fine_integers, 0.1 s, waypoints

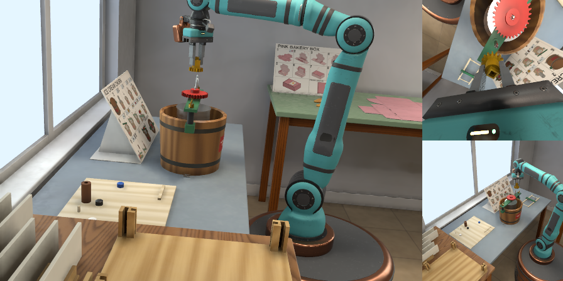R 524 -59 370, 0 0 -100, 60 80 0, 29. Base. Camera 168 1664 645, 15 -94 -31, -98 -18 8
52417,-5915,37013,9874,29785,-44,2911,0,0,0

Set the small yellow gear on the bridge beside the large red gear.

51764,-4276,37302,9893,29812,58,1932,-2,-4,0
